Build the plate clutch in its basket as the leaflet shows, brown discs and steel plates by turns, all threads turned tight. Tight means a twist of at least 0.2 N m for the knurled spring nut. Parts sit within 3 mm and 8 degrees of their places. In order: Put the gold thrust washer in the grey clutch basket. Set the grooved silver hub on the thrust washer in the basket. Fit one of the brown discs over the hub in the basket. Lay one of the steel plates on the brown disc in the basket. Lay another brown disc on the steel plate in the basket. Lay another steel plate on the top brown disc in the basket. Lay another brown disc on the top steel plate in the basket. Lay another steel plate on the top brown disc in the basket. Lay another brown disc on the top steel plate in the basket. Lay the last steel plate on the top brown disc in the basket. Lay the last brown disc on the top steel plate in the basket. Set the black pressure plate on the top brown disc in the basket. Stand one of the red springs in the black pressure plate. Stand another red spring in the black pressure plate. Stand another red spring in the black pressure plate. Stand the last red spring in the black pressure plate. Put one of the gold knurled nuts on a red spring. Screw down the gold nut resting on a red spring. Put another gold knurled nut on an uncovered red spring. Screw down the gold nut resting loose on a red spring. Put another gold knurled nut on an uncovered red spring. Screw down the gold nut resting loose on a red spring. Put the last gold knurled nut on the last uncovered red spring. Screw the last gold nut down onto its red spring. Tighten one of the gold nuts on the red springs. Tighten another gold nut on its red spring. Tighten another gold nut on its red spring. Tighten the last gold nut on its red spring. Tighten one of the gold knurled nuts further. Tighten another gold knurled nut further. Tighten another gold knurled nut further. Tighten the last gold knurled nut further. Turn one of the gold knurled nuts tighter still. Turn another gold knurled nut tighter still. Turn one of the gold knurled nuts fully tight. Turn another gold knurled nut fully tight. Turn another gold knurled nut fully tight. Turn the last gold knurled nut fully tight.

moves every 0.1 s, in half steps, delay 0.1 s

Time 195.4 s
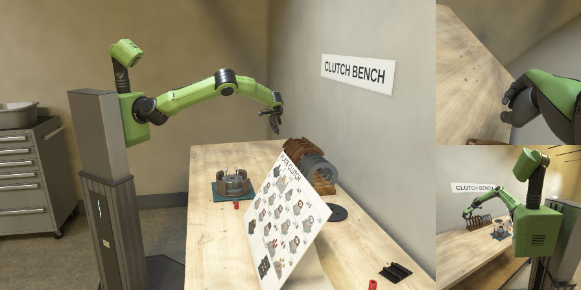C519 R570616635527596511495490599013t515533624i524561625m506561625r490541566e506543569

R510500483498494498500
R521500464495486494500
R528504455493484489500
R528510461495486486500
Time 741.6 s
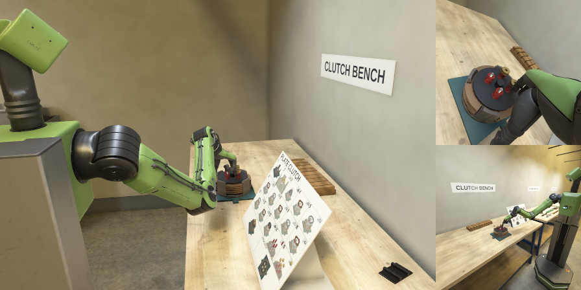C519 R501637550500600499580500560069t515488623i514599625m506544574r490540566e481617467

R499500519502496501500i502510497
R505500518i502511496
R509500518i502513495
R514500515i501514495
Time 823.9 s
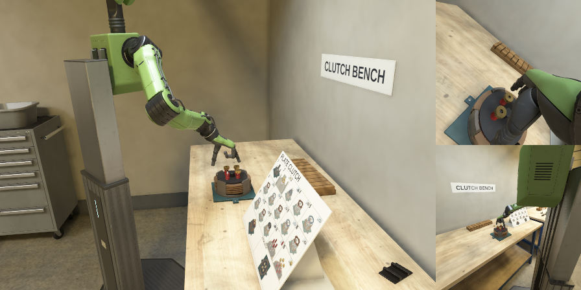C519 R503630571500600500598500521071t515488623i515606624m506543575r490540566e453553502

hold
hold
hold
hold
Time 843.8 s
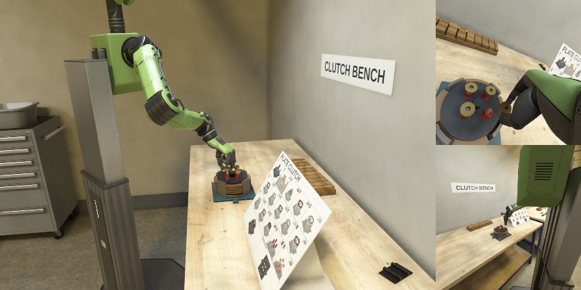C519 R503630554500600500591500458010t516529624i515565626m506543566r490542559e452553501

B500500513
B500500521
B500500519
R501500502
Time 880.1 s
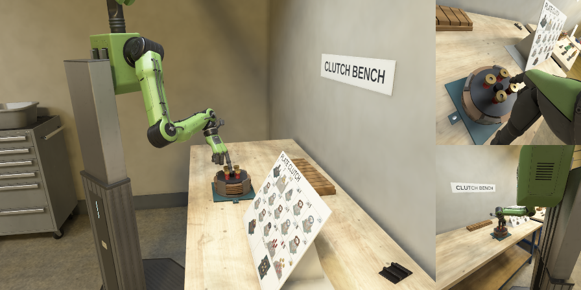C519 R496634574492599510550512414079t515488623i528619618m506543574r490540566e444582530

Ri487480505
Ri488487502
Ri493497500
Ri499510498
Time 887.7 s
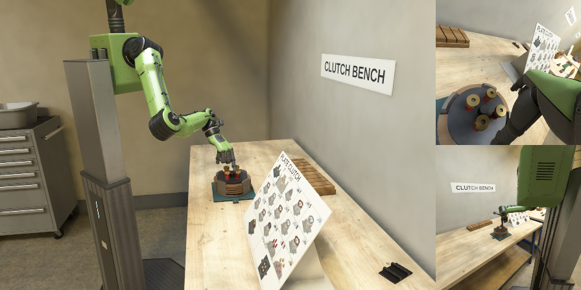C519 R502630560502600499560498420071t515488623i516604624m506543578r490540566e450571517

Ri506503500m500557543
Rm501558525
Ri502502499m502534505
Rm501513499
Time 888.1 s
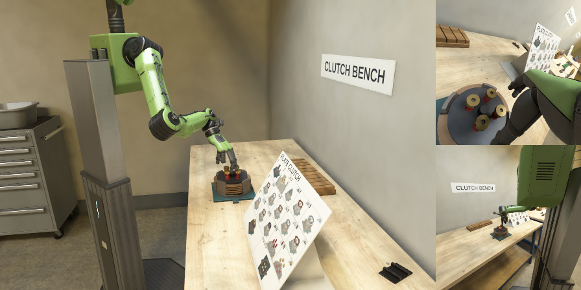C519 R502630560502600499560498420096t515488623i523605624m506599626r490540566e450571517

hold
hold
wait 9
R501500506500494502500t500511501i500490501m500494500
R501500514503486503500t500518501i500484501m500488500
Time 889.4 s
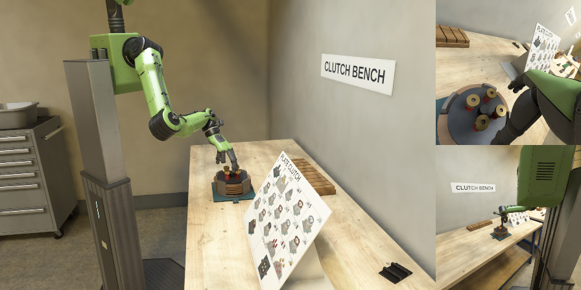C519 R502630560502600499560498420096t515488623i524605624m506606625r490540566e450571517

R503500520503476503500t500516501i500486501m500488500
R502500524503470503500t500514500i500487500m500488500
R503502528503468505500t500513500i500488500m500488500
R501504529503468505500t500512500i500488500m500488500
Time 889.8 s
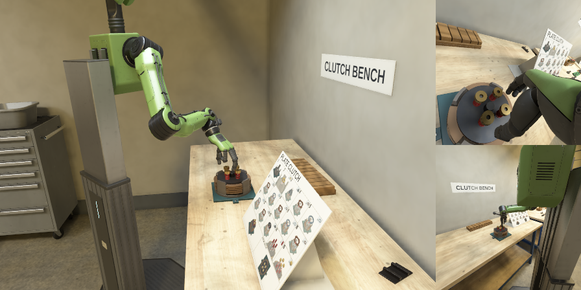C519 R503630564499600501571501430068t515507624i524587625m506592625r490540566e450570517

R501504529505468503500t500510500i500488500m500488500
R500502525504472501500t500509500i500488500m500488500
R500502518502478501500t500508500i500495500m500488500
R499502513500484502500t500502500i500496500m500495500
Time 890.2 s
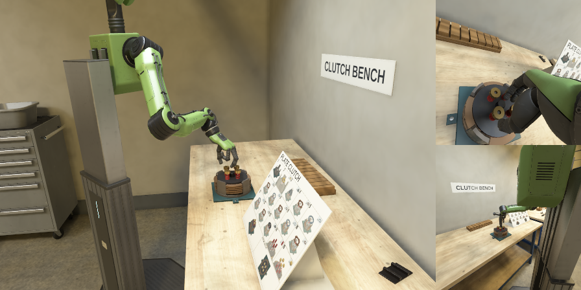C519 R503630570496600503585505448038t515521624i524571625m506576625r490540566e450570516

R500502508t500502500m500496500
R499500504m500499500
Rt501506499i500497499m500496499r500500499
Rt500501500i500499500m500499500r500500501
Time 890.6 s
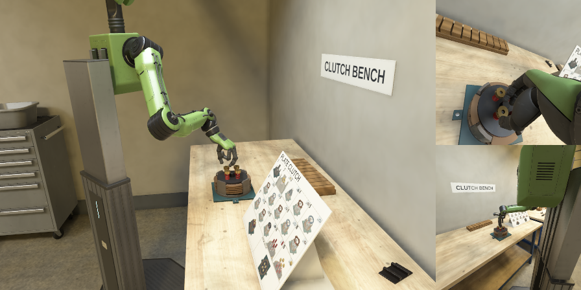C519 R503631572495600503589506454029t515525624i524567625m506569625r490540566e449570516

Rt500504499i500498499m500497499r500500499
Rt500499501i500502501m500500501r500500501
R500502500
R500512498
R497520497502500501500t500499500
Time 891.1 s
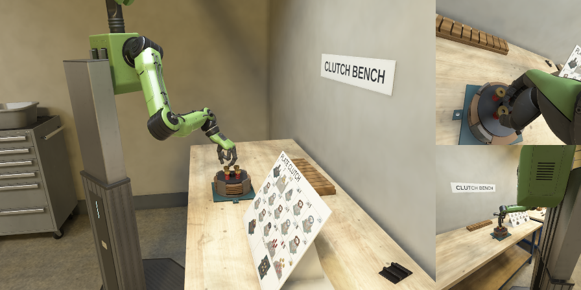C519 R503631572495600503588506454025t515527624i524567626m506567626r490540566e449570516

R497524497503500503500
R498522499
R500514500
hold
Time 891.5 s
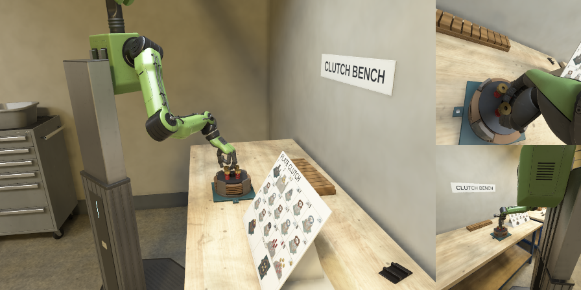C519 R503635571493600504588508454027t515526624i524568626m506567626r490540566e447571517

Ri500500499
Rt500505500i500494499m500495499
Rm500494500
Rt500505500i500496500m500494500
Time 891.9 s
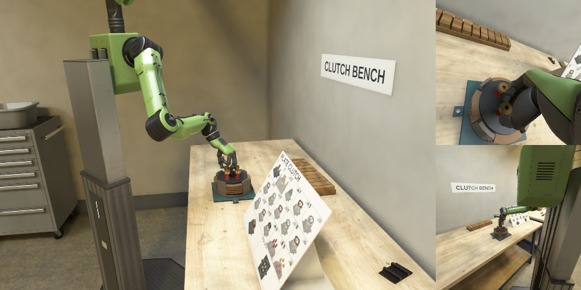C519 R503636571493600504588508454022t515528625i524565625m506565625r490540566e447571517

Rt500500499i500502500m500495500
Rt501514496i499494498m500494497r500500499
Rt503527490i498487496m499489494r500500497
Rt503529489i498485495m499488493
R500500502500506500500t503525491i498487496m499490495r500500497
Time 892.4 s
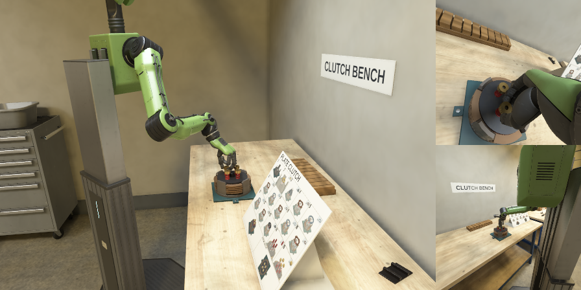C519 R503636571493600504588508454017t514530624i524564625m506561625r490540564e447572517

R500500502500516500500r500500497
R500500502500522502500t504527490i498486496m500490496r500500497
R500500502500522502500t505525491i498487496r500500497
R500500502500522502500t506527490r500501497
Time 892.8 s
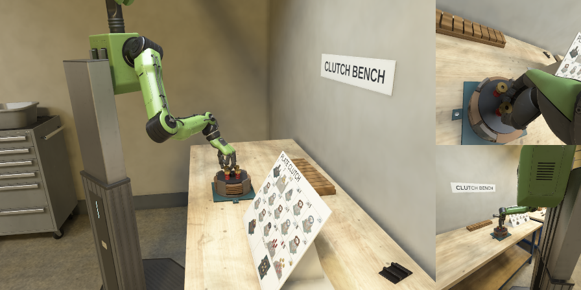C519 R503636571493600505582509444016t512530624i524563625m506561625r490540561e447573519

R500500500500524500500t508530488i497485495m500487494r500501497
R500500500500524500500t509533486i497483494m499486493
R500500502499524502500t510535484i497483493m499485492r500501498
R500500502499524502500
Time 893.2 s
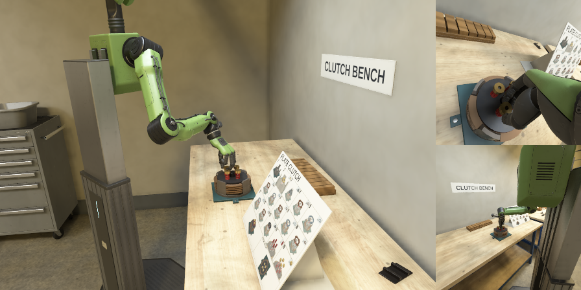C519 R503636571494600506572509431016t511531624i524562625m506560624r490541557e447576522

R500500500498524500500t511535484r500501499
R500500500500522500500
R498500500500518500500t515535484r500501499
R498500500500512500500
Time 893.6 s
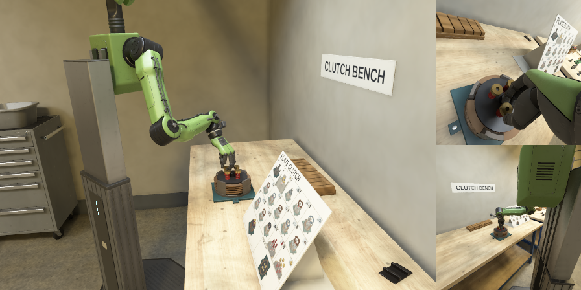C519 R503636571494600506561509421015t508531623i524561624m507561625r490542556e448579526

hold
Rt515536483
hold
R500500498500500500500
Rt515536483m498484492
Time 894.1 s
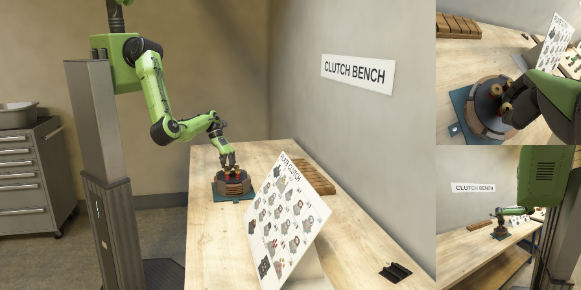C519 R503636571494600506559508420016t511530624i524561624m507562625r490543555e448580527

hold
hold
R500500498t512532487i497487495m499486494
Rt505514496i499495498m500494498
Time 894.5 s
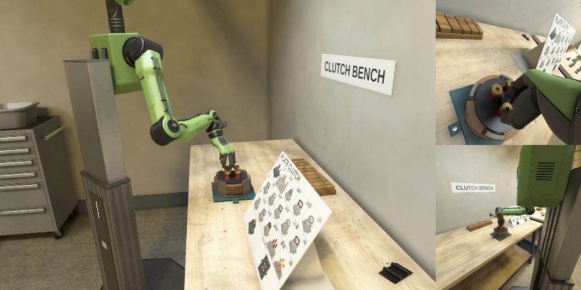C519 R503636571494600506560508421017t514530624i524561624m506561625r490543555e448579527

Rt499500500i500501500m500501500
Rt499499500i500502500m500502500
Rt500498500i500503500m500504500
Rt501497499i500504500m500505500
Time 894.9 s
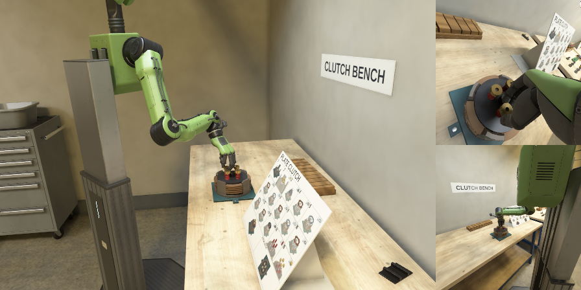C519 R503636571494600506560508420021t512527625i524563625m507562625r490543555e448580527

Ri500503500
Ri501500500m499505500
Rt500499500i500499500m499505500
R497502497500496500500
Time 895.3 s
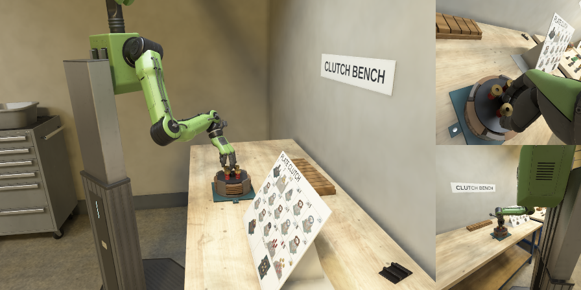C519 R503636571495600506559508420026t513524624i525565625m507565624r490543555e448580528

R495504497500488500500m499505501
R495504495500478502500
R495504495500470500500m500504502
R497502497502466500500
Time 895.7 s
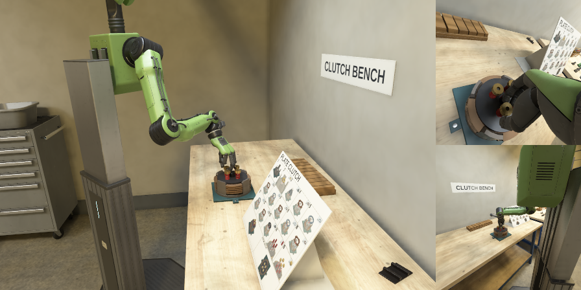C519 R503636571493600506567509427028t513524624i524565625m506568624r490543555e448579526

R498502500502466500500
R498500500500468500500m500498500r500499502
R498500500500470498500t501501500i500501500r500499505
R499500502500476498500r500499505
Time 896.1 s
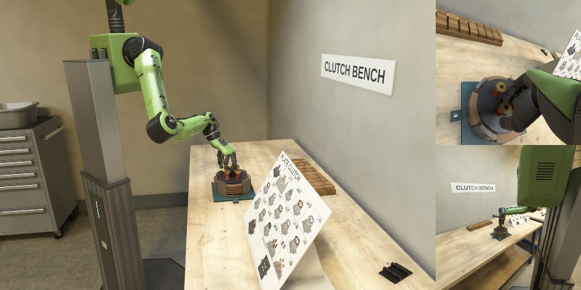C519 R503636571492600505583509445028t513524624i524565625m506569626r490542557e447574520

R499500502500482500500r500499504
R499500502500490500500m500499500
Ri500500501
R500500502
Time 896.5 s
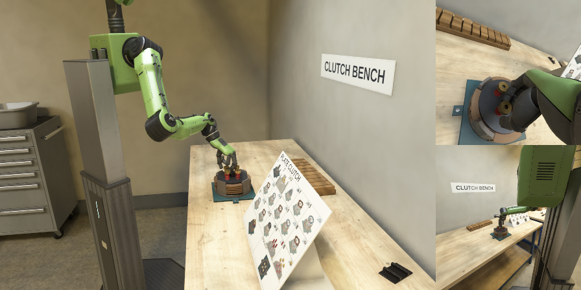C519 R502636571492600504588509454027t514524624i524566625m506567625r490541561e447572517

Rt501502501i500502501m500497500r500499505
Rt501510501i500502500m500495500
Rt501511500m500495500
Rt500506500m500495500
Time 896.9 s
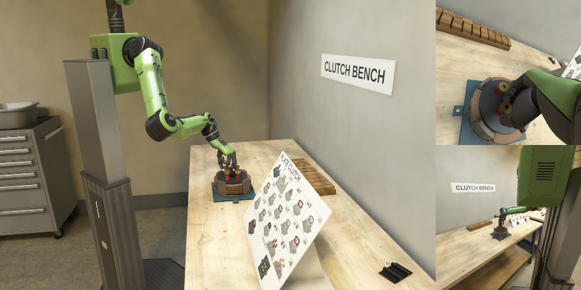C519 R502636571492600504588509454021t515529625i524567625m506564626r490540566e447572517

Rt501506498i500497499m500498499
Rt502519494i499490498m500492496r500500498
Rt504532486i498484495m499486492r500500497
Rt505537482i498483494m499484491r500500497
Rm499486493r500500497
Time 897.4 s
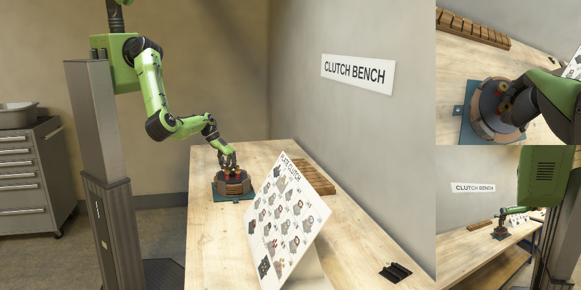C519 R502636571492600504588509454016t514532624i524565625m506560624r490540564e447572517

R502500501502506500500i497482494m500487495r500500497
R502500501502514500500t505535483r500500497
R502500501500520500500r500500497
R502500501499522502500
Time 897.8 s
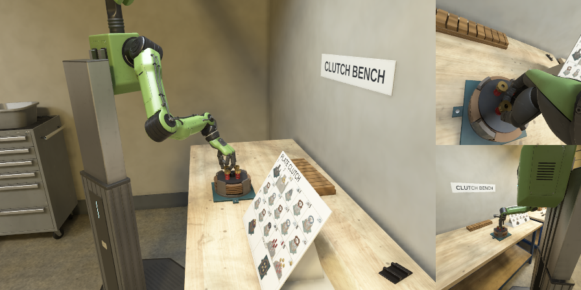C519 R502636571493600505585509449014t514533624i524565625m506559624r490540560e447572517

R502500501499524502500r500501497
R502500501500524500500
R502500501500524500500
R502500501500524500500t509535483r500501499
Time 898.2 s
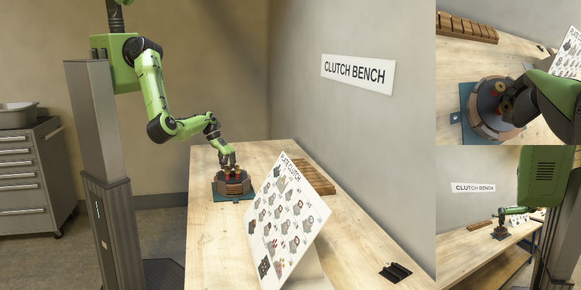C519 R502636571493600506576509435014t511533624i524564625m506560624r490541557e447575521

R502500501498526500500
R502500500498526500500t512536483r500501499
R500500500498522500500
R500500500500520500500
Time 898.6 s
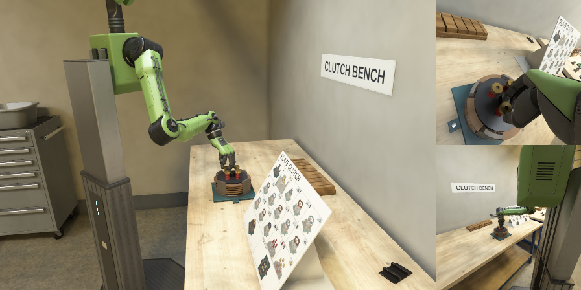C519 R502636571494600506564509424014t508533624i524563625m507560625r490542556e448578525

R500502500500514500500t515534484i497486495r500501500
hold
Rt518533485i497487495m498487494
hold
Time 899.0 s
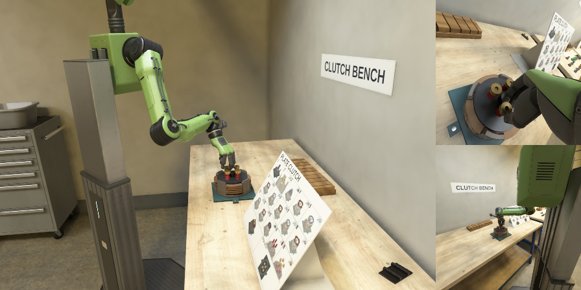C519 R503636571494600506559508420014t507532624i524562625m507561625r490543556e448580527

R500500498500500500500t518533485i497488495
Rt519533485
hold
hold
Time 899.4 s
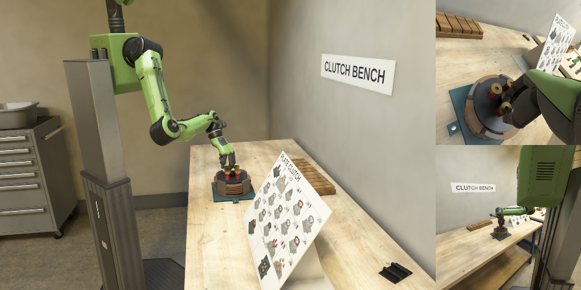C519 R503636571494600506561508421015t509531624i523563624m507560625r490543556e448579527

Rt516533486i498488496m499489495
Rt509516495i499494498m499495497
Rt499500500i500500499m500501500
Rt500498500i500501500m500502500
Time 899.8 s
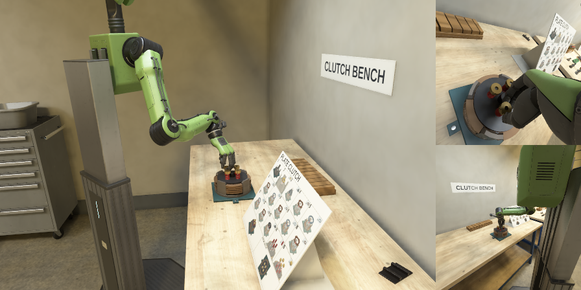C519 R503636571494600506561508421016t510530624i523563625m507560624r490543556e448579527

R500500500t500498500i500503500m500503500
Rt501498499i500504500m500505500
Rt503495500i500505501m499508501r500499503
Rt506496500i500503501m499508501r500499505
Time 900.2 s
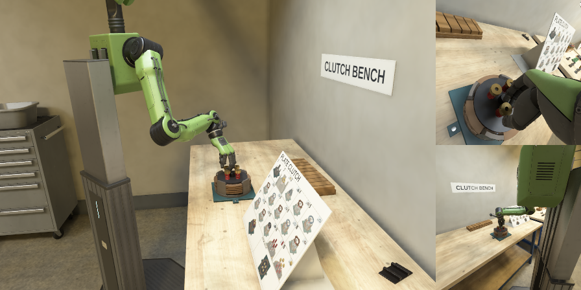C519 R503636571494600506560508420022t509527624i523567624m507562624r490543556e448579527

Rt505499500i500500501m499508501r500499505
R497494497500504500500m499508501r500499505
R495482497498504499500t501502500r500499505
R495476497m499505501r500499504
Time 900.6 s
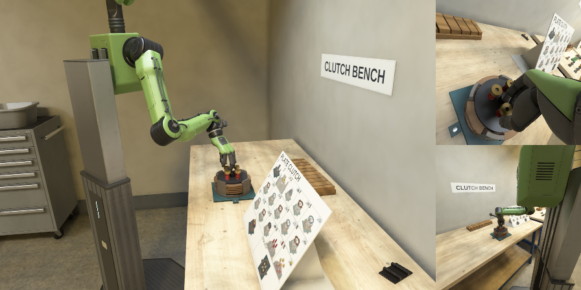C519 R503635571495600506559508420029t514525624i523568625m507568625r490541563e448580527

R496476499498502499500m499503501r500499502
R498482500m500498500
Rm501496500
hold
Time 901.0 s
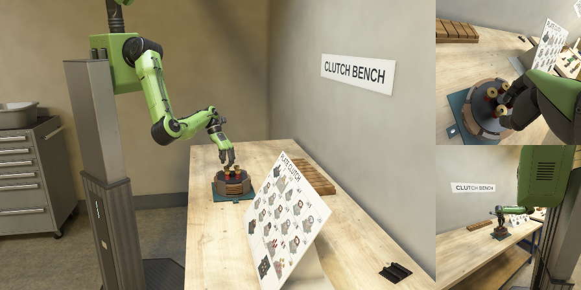C519 R502631571496600505558506419028t514526624i523568625m506571625r490540566e449579527

hold
Rm500499500
hold
R502500500500498500500
R511500501500492500500
R519498501500482498500
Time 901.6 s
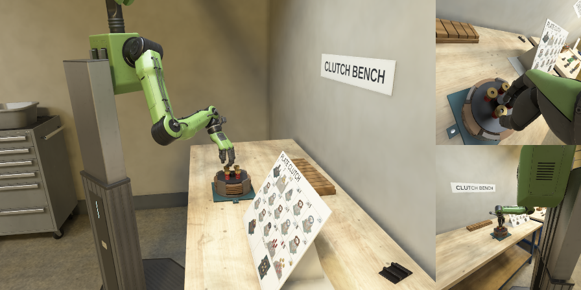C519 R503631571496600505559506419027t514526624i523568625m507568625r490540566e450579527

R526498504500472498500
R528498503499466496500
R528498503499464496500
R524498504497464497500
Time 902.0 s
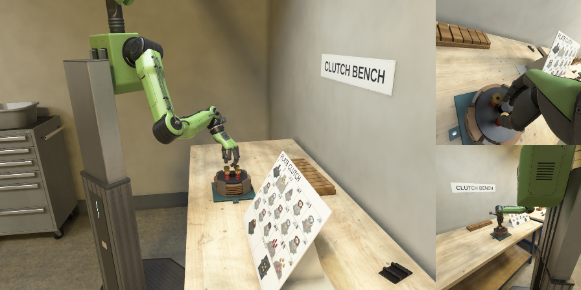C519 R508630572497600503572505431027t514526624i523568625m507567625r490540566e452576524

R521500503497464497500
R521500503499466496500
R517500504499474496500
R511500501500484498500
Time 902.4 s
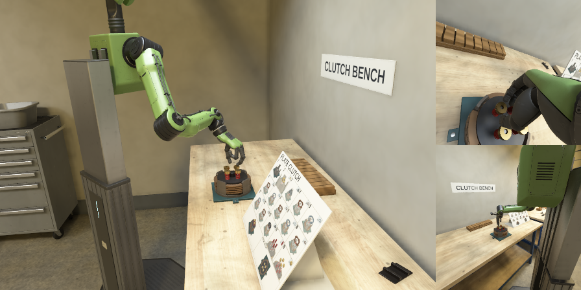C519 R513630572498600501588502452027t514526624i523568625m507567625r490540566e454572520

R504500501500492498500
hold
hold
R500510498500500502500
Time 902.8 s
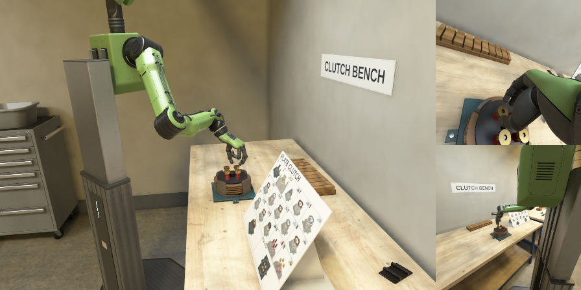C519 R514631572499600500591501459027t514526624i523568625m507567625r490540566e455570518

R499522496
R500526498503500503500
R500522500
R500514500
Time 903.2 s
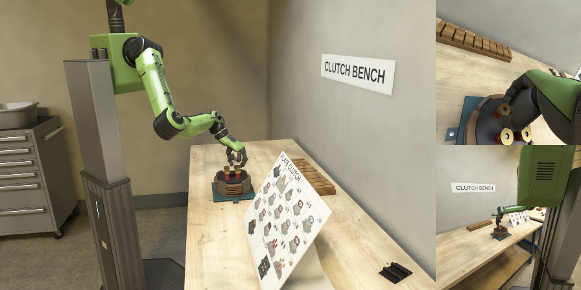C519 R514634572498600501591502459027t514526624i523568625m507567625r490540566e453571519

hold
hold
Rt501504500i500496500m500496500
Rt501510500i500495500m500495500
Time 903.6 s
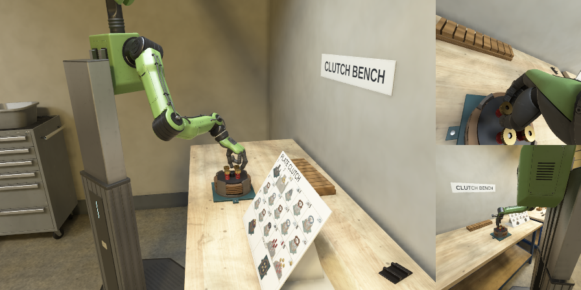C519 R514636572497600502591503459027t514526624i523567625m507567625r490540566e453572519

Rt500504500i500494500m500495500
Rt500499500i500499500
Rt501513496i499492498m499493497r500500499
Rt503527490i498486495m499488494r500500497
R499500502500502500500t505537484i497481493m499484492
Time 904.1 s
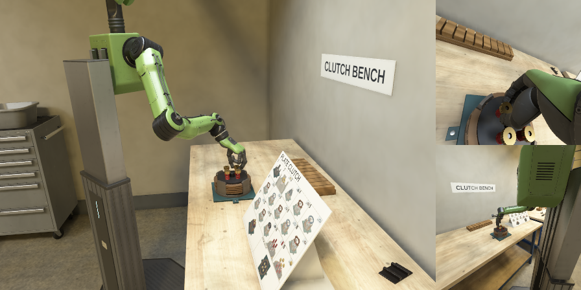C519 R514636572497600502591503459019t515529624i524564626m506563625r490540565e453572519

R500500502500508500500r500500497
R500498500500516502500t505535484i497481493m500484493r500500497
R500498500500522502500
R500500502500522502500t505532486i497482493m499487494r500500497
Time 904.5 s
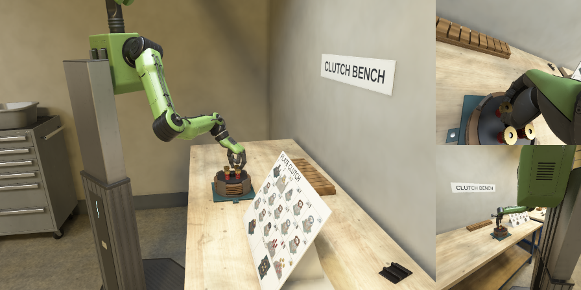C519 R514636572497600502588504452016t514531624i524563626m507561625r490540561e453573521

R501500504500524502500t506533485m498486494
R500500502500524502500t508535484i496481493m499485493r500501497
R502500501500524500500t508532486i497483494m500487494
R502500501500524500500t508533485i497482493m500486494
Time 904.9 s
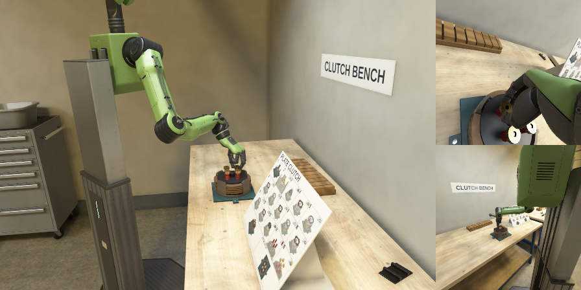C519 R514636572496600503578505438016t513531624i524563626m506561625r490541558e453576525

R502500501500524500500t508535483i497481492m499486493r500501499
R502500501500522500500
R502500501500520500500t509535483r500501499
R500500502500516500500
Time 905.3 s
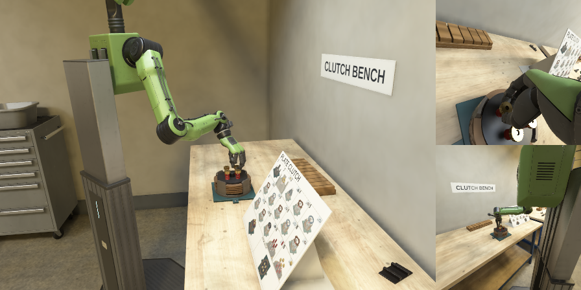C519 R514636572497600504567505426015t511531624i525562625m505560624r490542556e454579529

R500498500500510500500
hold
Rt513536483i495483493r500501500
hold
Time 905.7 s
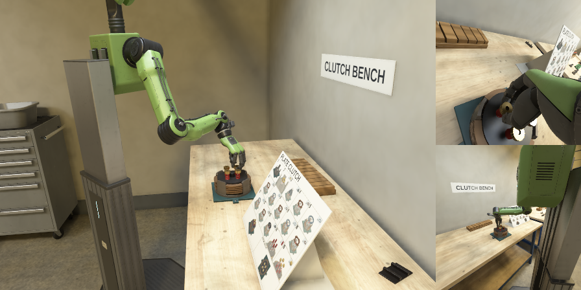C519 R514636572497600504563505423015t510531624i525561625m506561624r490543556e454580531

Rt510528489i497487495m500489495
Rt503510498i500495499m500496499r500499500
R500500502t499500500i501500500m500501500
R500500502t499498500i501501500m499502500
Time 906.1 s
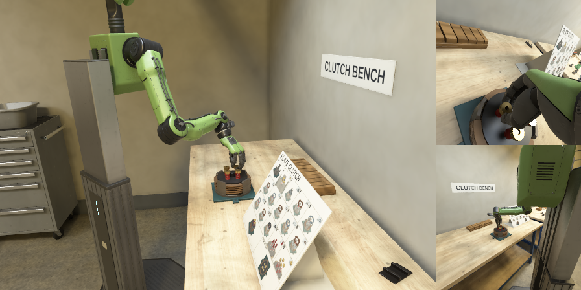C519 R514636572497600504563505423018t512529624i524563625m506561625r490543556e454580531

Rt499498499i501503499m500504499
Rt500497499i501504500m500505500
Rt502497500i500504500m500507501r500499504
Rt503498500i499502500m500507501r500498506
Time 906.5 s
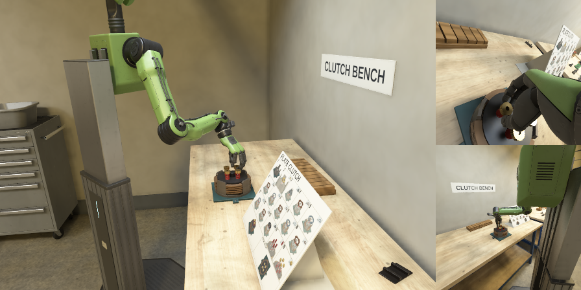C519 R514636572497600504563505422024t511526624i526566625m506564624r490542556e454580531

Rt503500500m500507501r500498508
R500502498500492500500t502501500i499500500m500506501
R500502498500484500500t502501501m500506502r500500504
R498502499500476500500
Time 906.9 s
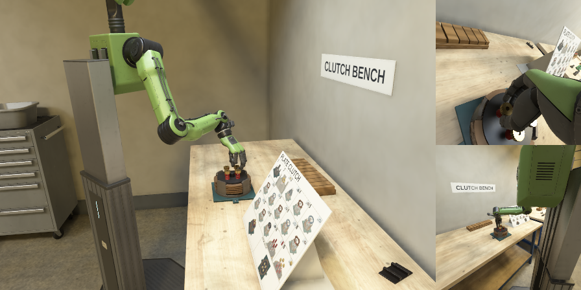C519 R514636572497600504566505425028t514526624i524568625m506570625r490540564e454580530

R498500500500470500500m500499500
R498500500500466498500m500496500
R500500500500466498500m500496499
R500500500500468498500
